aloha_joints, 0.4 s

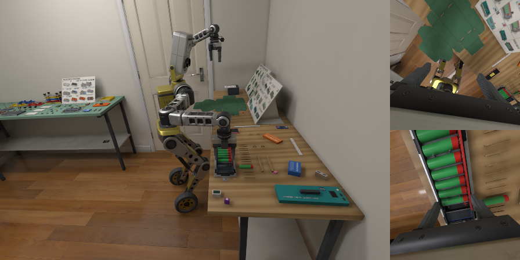R joints 90 125 -89 93 -90 92 -101, 127 -645 44, -1 0 -100, 94 -35 -1, 73. L joints 157 14 -119 70 -28 108 -119, 358 80 408, 0 0 -100, 21 -98 0, 110. Torso joints 311. Base. Camera -164 -1367 612, 18 87 -46, 96 -25 -9
[2.738, 0.238, -2.075, 1.217, -0.493, 1.888, -2.079, 1.00, 1.571, 2.188, -1.546, 1.631, -1.571, 1.602, -1.768, 0.66, 0.311, 0.000, 0.000, 0.000]

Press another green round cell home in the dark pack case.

[2.738, 0.238, -2.075, 1.217, -0.493, 1.888, -2.079, 1.00, 1.564, 2.239, -1.537, 1.669, -1.565, 1.605, -1.782, 0.66, 0.311, 0.000, 0.000, 0.000]
